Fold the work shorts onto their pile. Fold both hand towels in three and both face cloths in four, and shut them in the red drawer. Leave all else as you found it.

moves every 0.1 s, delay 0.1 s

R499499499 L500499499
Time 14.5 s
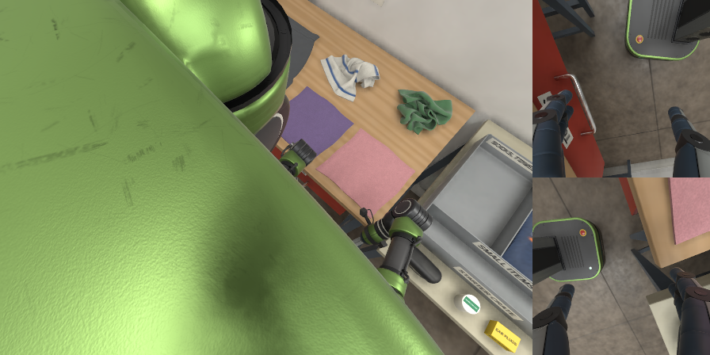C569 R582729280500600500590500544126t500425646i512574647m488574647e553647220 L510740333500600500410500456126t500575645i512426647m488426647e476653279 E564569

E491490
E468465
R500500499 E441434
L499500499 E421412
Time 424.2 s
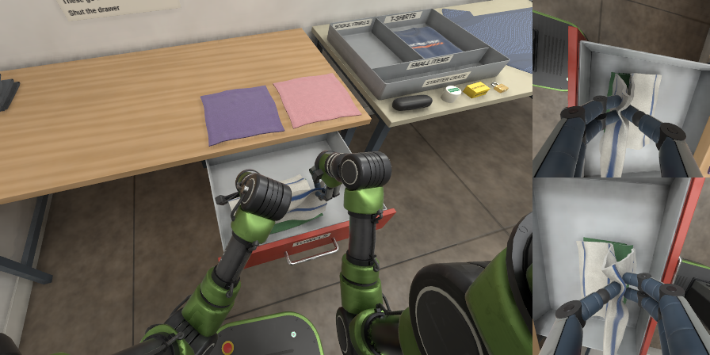C555 R535657349496599513548513413001t500492642i512510645m488509644e550657260 L485657333488599510467487594000t500508642i512492645m488492645e456654254 E490555

R490520524498499499500 L491520521498499501500
R490520525498499499500 L491521523497499501500
R490521525497499499500 L491522524497499500500
R491522526497499499500 L491523523497499500500
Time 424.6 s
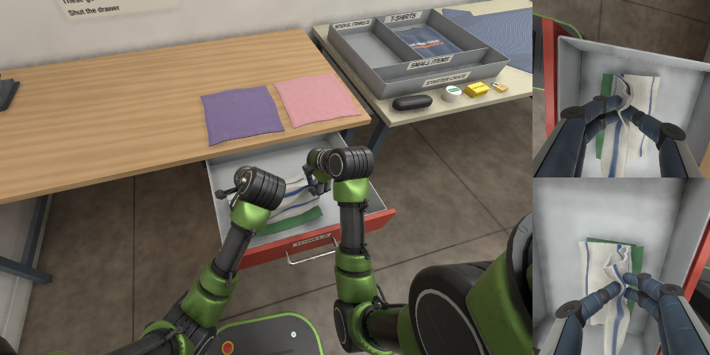C555 R532664357498600509549509413001t500492642i512510645m488509644e549657265 L482664341487599506467490594000t500508642i512492645m488492645e456653257 E490555

R491523525497499499500 L491523523497499500500
R491523524497499499500 L491523523497499500500
R491523523497500499500 L492523522496500499500
R492524522496500499500 L492524522495500499500
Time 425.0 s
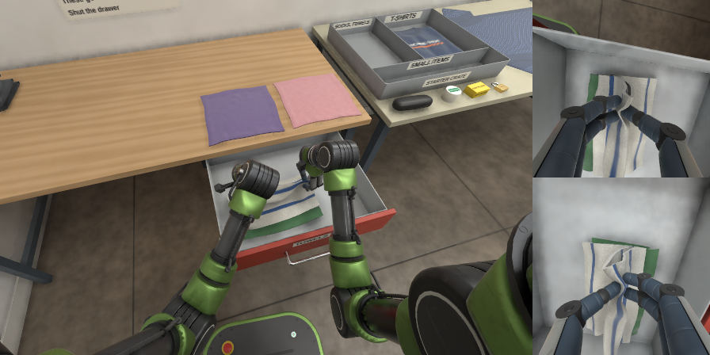C555 R529672366499600505550505414001t500492642i512510645m488509644e548656272 L479672348487599502466494594000t500508642i512492645m488492645e456652261 E490555

R493524521495500498500 L492525521494500499500
R493525520494500498500 L492525520494500499500
R493525519493500498500 L493525519494500499500
R494524516493500498500 L494524517493500499500t500482491m500515493
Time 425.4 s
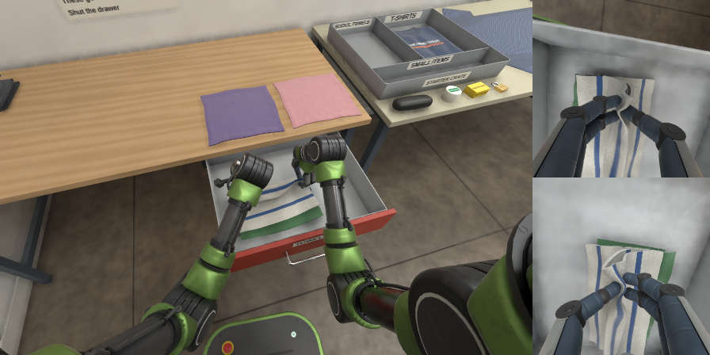C555 R527681373501600498550498413001t500492642i512510645m488510645e546654279 L477681356488599494466501594000t500508642i512492645m488492645e456650267 E490555

R495523515493500498500 L495523515493500498500
R495521513494500498500 L495521513493500498500
R496520511494500498500 L496520511494500498500i500515493
R497517509494500498500 L497517509494500498500
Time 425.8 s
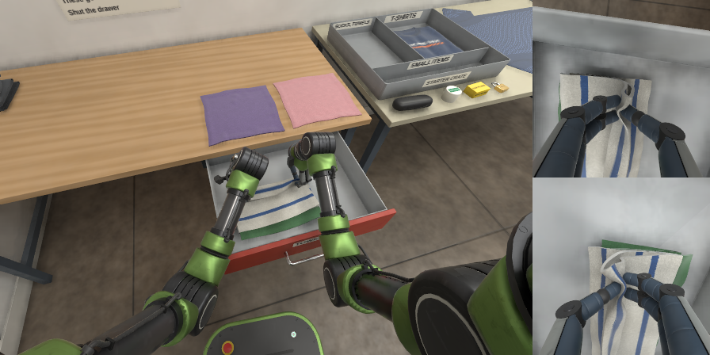C555 R525689378503599490550490414001t500492642i512510645m488510645e545651286 L475689360489598486466510593000t500507642i512491645m488492645e457647273 E490555

R497514507494500498500 L497514507495500498500
R498509504 L498509504496500498500
R499504502
hold
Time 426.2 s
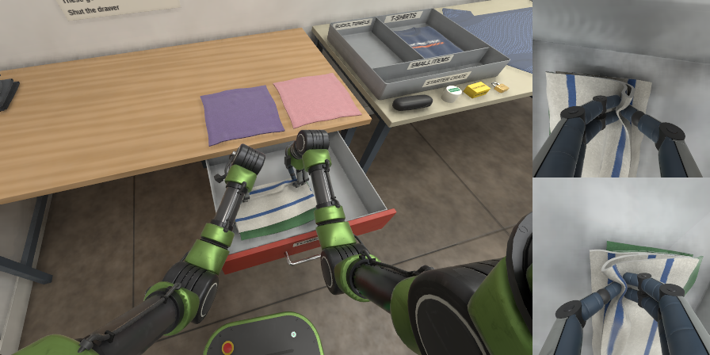C555 R525693380505599484550483415001t500492642i512511645m488510645e544650290 L475693363492598480466516593000t500507642i512491645m488492645e457645277 E490555

hold
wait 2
R499499500t500516492m500487494 L499499500t500483491m500515493
R499498500t500505497i500495497m500496497 Lt500494496i500505497m500505497
R499498501t500487503i500511501m500512501 L499498501t500514502i500487501m500487501
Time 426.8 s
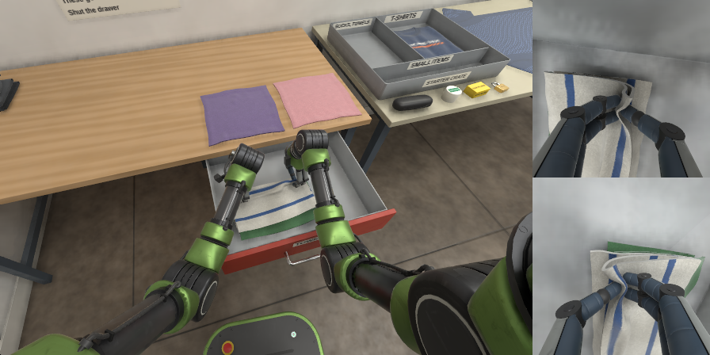C555 R525694380505599484550483415001t500492642i512511645m488510645e544649290 L474693363492598479466517593000t500507642i512491645m488492645e457645277 E490555

R499498501t500475504i500521502m500522502 L499498501t500526503i500477501m500477501
R499498502t500473504i500523502m500522502 L499498502t500527503i500476501m500475501
Rt500484501i500514501m500514501 Lt500516502i500485501m500485501
R499497502t500495500 L499498502t500505500i500494500
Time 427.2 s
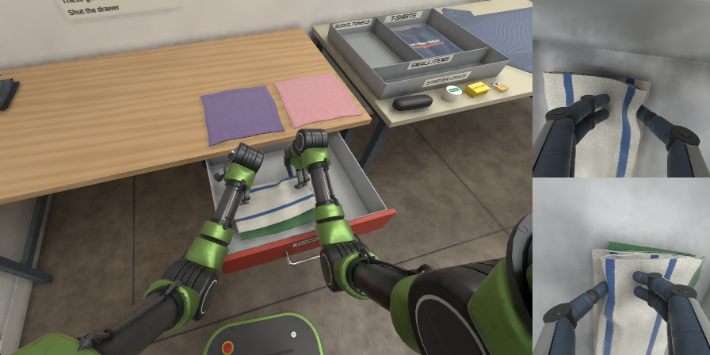C555 R524693381505599484550483415045t500468646i512530647m488530647e544649291 L474693364492598479466517593045t500532645i512470646m488470646e457645277 E490555

Ri500501500
R499497501 L499498501
R499498501 L499498501
hold
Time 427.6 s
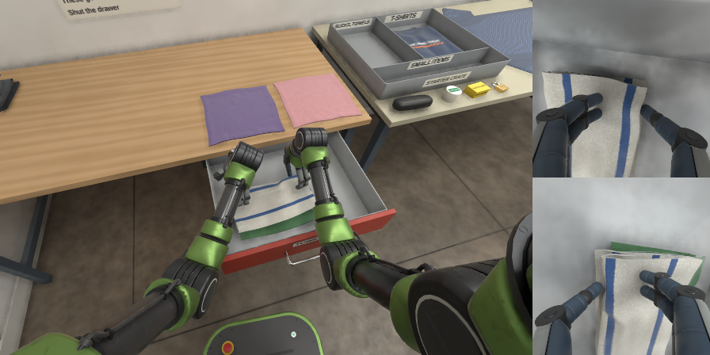C555 R524693382505599484550483415050t500466645i512533647m488533647e544649291 L474693364492598479466517593050t500534645i512467646m488467647e457645278 E490555

hold
hold
R500498499
R500494499e500495502 L500494499e501495501
R500487499e500487502 L500487499e501487501
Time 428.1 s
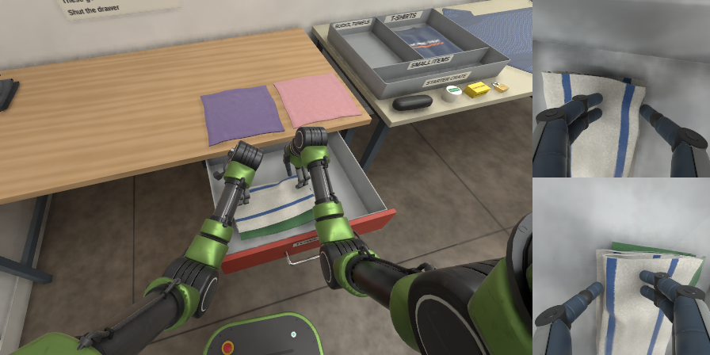C555 R524692382505599484550483415050t500466645i512533647m488533647e544649292 L474693365492598479466517593050t500534645i512467646m488467647e457644278 E490555

R500477499e500479502 L500477499e501479502
R499470499e500474502 L500470499e501474502
R499467499e500472503 L499467499e501472502
R499469499e500472502 L499469499e500472502
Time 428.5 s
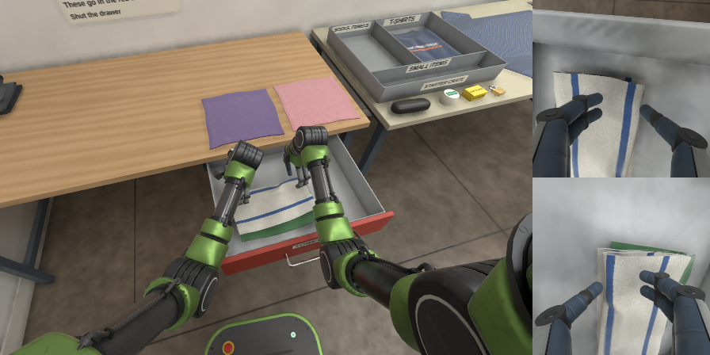C555 R524691382505599484550483415050t500466645i512533647m488533647e544647292 L474691365492598480466517593050t500534645i512467646m488467647e457643278 E490555

R500472499e500472502 L499472499e500472502
R500473499e500472502 L500473499e500472501
R500476499e500472501 L500477499e500472501
R500483499e500477501 L500484499e500477501
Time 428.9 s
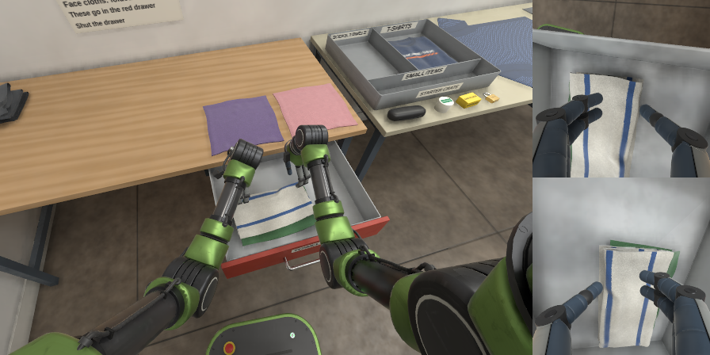C555 R524691382505599484550483415050t500466645i512533647m488533647e544647292 L474691365492598480466517593050t500534645i512467646m488467647e457643278 E490555

hold
hold
hold
R499496499t500499500i500501500 L498496500t500501500i500499500m500499500
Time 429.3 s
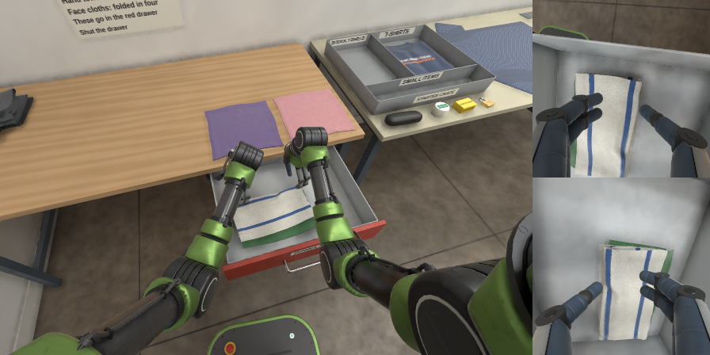C555 R524693382505599484550483415050t500466645i512533647m488533647e544649292 L474693365492598479466517593050t500534645i512467646m488467647e457645278 E490555

R494485499502500501500t500497500i500503500m500503500 L493484501503500500500t500503500i500497500m500497500
R488472499505499502500 L488471502506500499500
R483463500507499502500 L483462504508499499500m500498500
R481461502507499502500 L480461506508499499500
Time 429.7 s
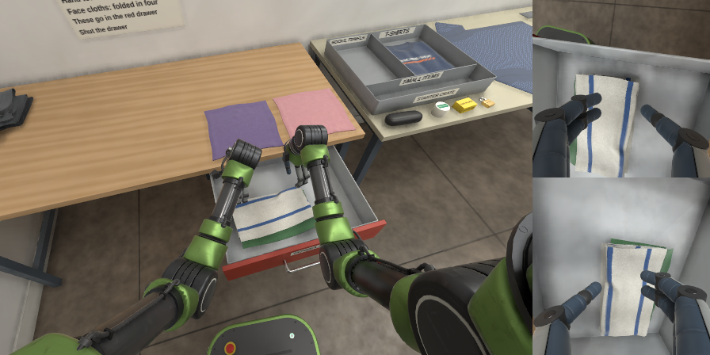C555 R522687382504599487550487415055t500463645i512535647m488535647e543649291 L472687365492598483466513593055t500536645i512464646m488464647e455646277 E490555

R480465505507499502500 L478465509508499499500
R479470508507498502500 L477470512508500499500
R477476511506499502500 L476475514507499499500
R476479514505499502500 L475479516507499499500
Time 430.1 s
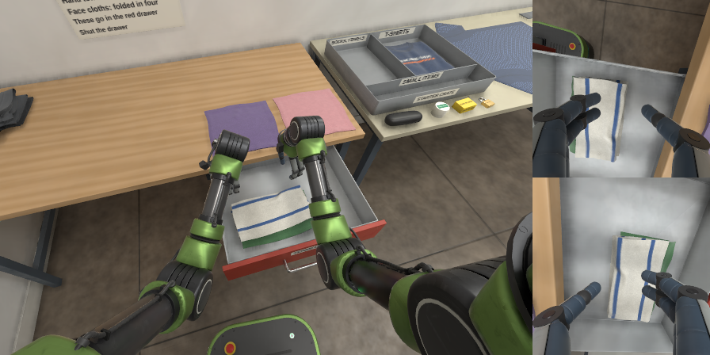C555 R515676384502600495552495415056t500463645i512536647m488536647e541648293 L465676369494600493465505594056t500537645i512464646m488464647e453646277 E490555

R474482518504499502500 L474482518506499499500
R472484522504499502500 L473484521505499499500
R471486528505500502500 L471486525505498499500
R469487532505500502500 L470487528505498499500
